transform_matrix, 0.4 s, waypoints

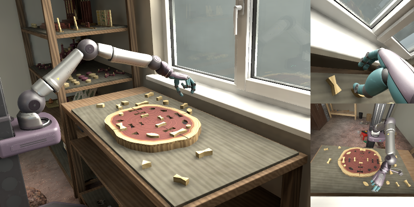R 822 -113 107, 17 -21 -96, 84 -48 26, 43, tips 15 18 124, 24 75 126, 6 76 125, -10 40 66, -21 39 60. Base. Camera -97 -1412 582, 46 83 -31, 86 -50 -6
matrix: 0.521 0.836 0.172 0.822 0.849 -0.485 -0.211 -0.113 -0.093 0.256 -0.962 0.107; gripper: 0.043; thumb: 0.015 0.018 0.124; index: 0.024 0.075 0.126; middle: 0.006 0.076 0.125; ring: -0.010 0.040 0.066; little: -0.021 0.039 0.060
base: 0.000 0.000 0.000

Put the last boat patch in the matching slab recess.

matrix: 0.517 0.856 0.006 0.792 0.856 -0.517 0.001 -0.174 0.004 0.005 -1.000 0.110; gripper: 0.042
